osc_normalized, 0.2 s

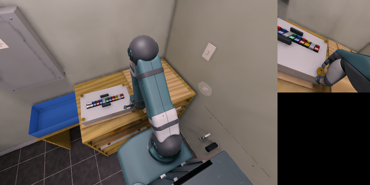R 437 15 97, 7 21 -97, 95 -31 0, 20, tips 15 23 124, 15 71 125, 6 44 74. Base. Head -24 54. Camera 7 143 870, 54 -24 -81, -41 -91 0

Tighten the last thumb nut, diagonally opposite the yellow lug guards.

[0.005, 0.009, -0.001, -0.174, 0.040, 0.252, 0.58, 0.000, 0.000, 0.000, 0.000, 0.000, 0.000, 0.000, 0.000, 0.000, 0.000, 0.000, 0.000, 0.000, 0.000]
